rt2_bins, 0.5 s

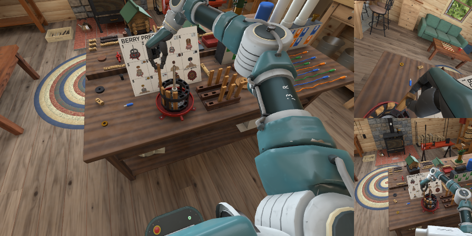R 649 -104 260, -24 5 -97, 23 97 -1, 1, tips 15 35 124, 16 57 125, 7 45 63, -10 42 56, -22 41 51. Base. Camera 125 -25 631, 55 -17 -82, -29 -96 0

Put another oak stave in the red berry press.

0 128 128 122 128 128 128 255 128 128 128 128 128 128 128 128 128 128 128 128 128 128 128 128 128 128
